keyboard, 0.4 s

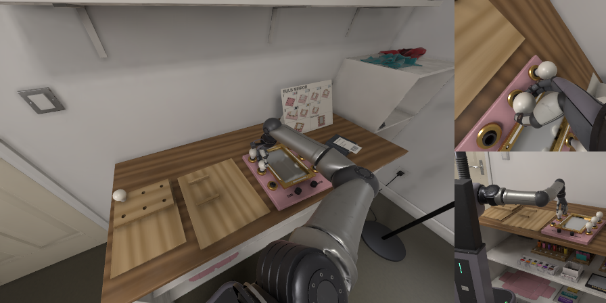R 166 521 477, 17 88 -45, -20 48 86, 39, tips 12 13 104, 20 64 105, 5 64 105, -9 35 47. Base. Head -40 43. Camera 606, 0 68 73, 100 0 0

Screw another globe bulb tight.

> d2 e48 x15
